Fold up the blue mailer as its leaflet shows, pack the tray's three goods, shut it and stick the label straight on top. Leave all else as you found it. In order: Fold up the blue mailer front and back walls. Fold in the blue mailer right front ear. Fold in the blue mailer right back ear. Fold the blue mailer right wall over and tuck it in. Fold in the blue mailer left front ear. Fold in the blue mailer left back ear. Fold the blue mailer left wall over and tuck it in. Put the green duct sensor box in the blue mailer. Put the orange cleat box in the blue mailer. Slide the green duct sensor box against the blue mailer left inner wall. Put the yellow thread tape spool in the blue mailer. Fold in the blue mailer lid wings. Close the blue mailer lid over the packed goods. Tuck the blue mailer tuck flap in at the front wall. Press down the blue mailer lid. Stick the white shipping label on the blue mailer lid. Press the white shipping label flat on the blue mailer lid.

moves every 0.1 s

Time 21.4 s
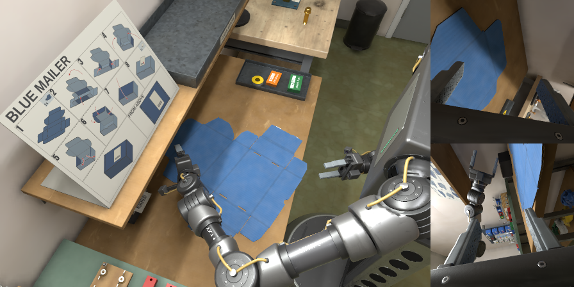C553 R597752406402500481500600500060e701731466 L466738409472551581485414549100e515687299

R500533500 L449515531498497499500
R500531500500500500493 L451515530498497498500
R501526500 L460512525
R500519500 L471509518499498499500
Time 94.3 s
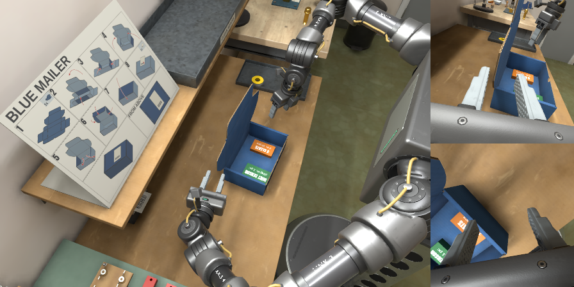C553 R562737466487599507582507556067e599643506 L501720384526514595596500473035e521673274

R511499540499518500500e528497523
R506499543500517500500e525496519
R500500547501516499500e521497515
R495501550502516499500
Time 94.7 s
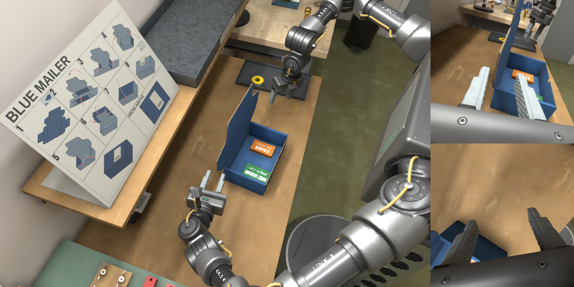C553 R564736481489599509592507538067e609642514 L501720384526514595596500473035e521673274

R490502554503515499500
R486502556504514499500
R485502557504513498500
R484502557504513498500
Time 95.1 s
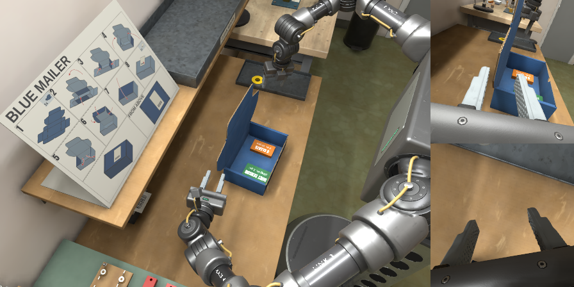C553 R559737503493599515598504519067e613643517 L501720384526514595596500473035e521673274

R484502556504513499500
R484502557505513499500
R484503557505513499500
R485505554504513498500
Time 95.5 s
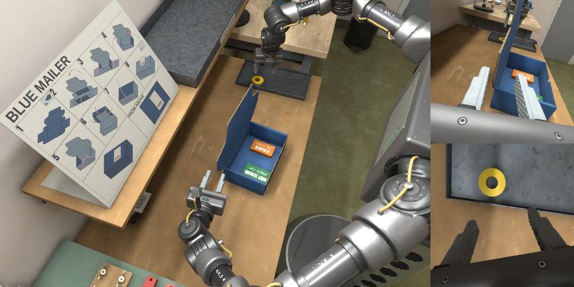C553 R552739528499598521600501499067e609645514 L501720384526514595596500474035e521673274

R487515543503510499500
R491527529503507499500
R495532515
R498529505
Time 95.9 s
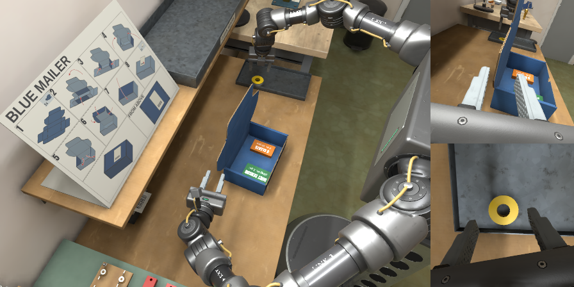C553 R549747538503597524600499491067e601653508 L501720384526514595596500474035e521673274

R499518500
hold
hold
R500500499
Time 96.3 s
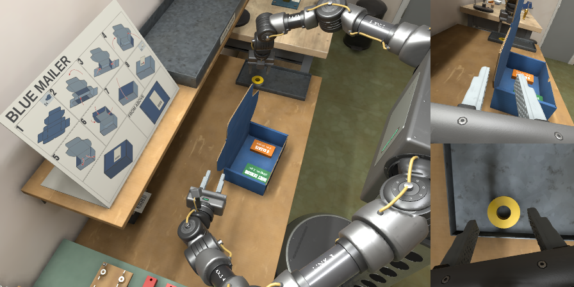C553 R549751538502597524600500491067e600657507 L501720384526514595596500473035e521673274

hold
L503501500499501503500
L508502499497502507500
L512504498494503512506
L515505498492504516500
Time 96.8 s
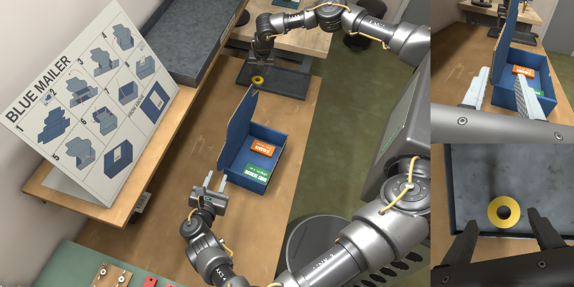C553 R549751538502597524600500491067e600657507 L503721384527518595596505472035e521670273

L517506497491505518500
L517506497490505518500
L517506497490505518507
L517506497490505518500
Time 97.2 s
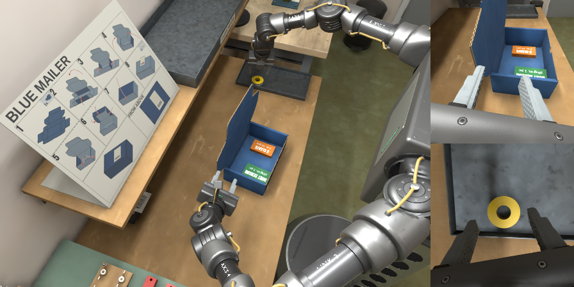C553 R549751538502597524600500491067e600657507 L509723383526536590590523464048e521664271

L516506497490505518500
L516506497490505518500
L516505497490505518507
L516505497491505518500
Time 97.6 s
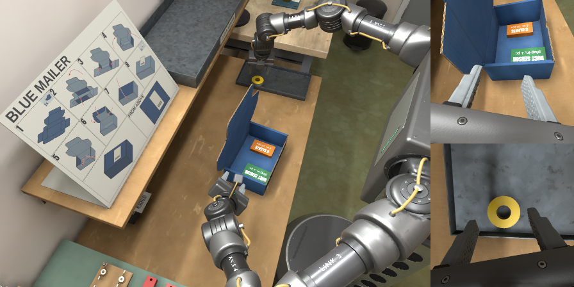C553 R549751538502597524600500491067e600657507 L516726382520555581579540453055e521660271

L515505499491506518505
L515506501491507517500
L514506503490508515500
L513506505490509514500
